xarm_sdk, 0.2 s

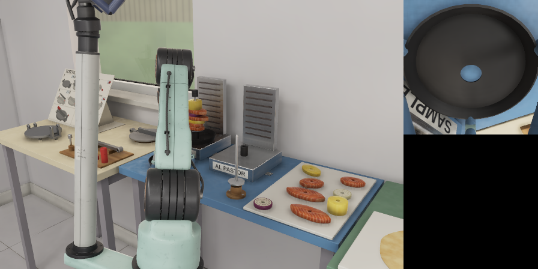R 462 327 15, -1 1 -100, -34 94 1, 142, tips 0 -88 142, 78 45 141, -77 44 141. Base. Camera -677 -420 580, 84 45 -32, 46 -89 -2
arm.set_servo_cartesian([461.8, 327.3, 14.6, 179.2, -0.1, -160.4])
arm.set_gripper_position(850)
arm.move_thumb(0.0, -88.2, 141.8)
arm.move_index(78.0, 44.9, 141.2)
arm.move_middle(-77.2, 44.2, 141.5)
base.move(0.0, 0.0, 0.0)

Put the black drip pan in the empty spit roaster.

arm.set_servo_cartesian([461.8, 326.2, 24.6, 179.3, 0.0, -160.3])
arm.move_thumb(0.0, -69.8, 147.8)
arm.move_index(48.8, 27.5, 150.0)
arm.move_middle(-49.6, 29.3, 149.6)
base.move(0.0, 0.1, 0.0)
